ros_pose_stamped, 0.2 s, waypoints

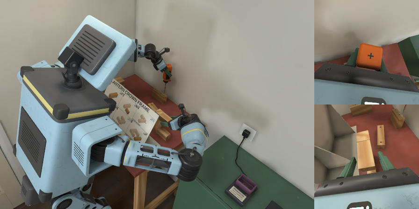R 511 -164 136, 0 82 -57, 100 0 -1, 64. L 740 73 246, 57 -30 -77, -46 -89 0, 42. Base. Camera -239 -782 1072, 55 52 -65, 73 -67 8
right_pose: {position: {x: 0.5107, y: -0.1639, z: 0.1361}, orientation: {x: -0.630, y: -0.624, z: -0.325, w: 0.329}}
right_gripper: {position: 0.0645}
left_pose: {position: {x: 0.7402, y: 0.0730, z: 0.2464}, orientation: {x: 0.913, y: -0.223, z: 0.331, w: 0.082}}
left_gripper: {position: 0.0417}
base: {forward: 0.0000, left: 0.0000, turn_left: 0.000}

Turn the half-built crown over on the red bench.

right_pose: {position: {x: 0.5097, y: -0.1652, z: 0.1367}, orientation: {x: -0.621, y: -0.618, z: -0.342, w: 0.340}}
left_pose: {position: {x: 0.7400, y: 0.0734, z: 0.2474}, orientation: {x: 0.913, y: -0.223, z: 0.332, w: 0.082}}
left_gripper: {position: 0.0318}
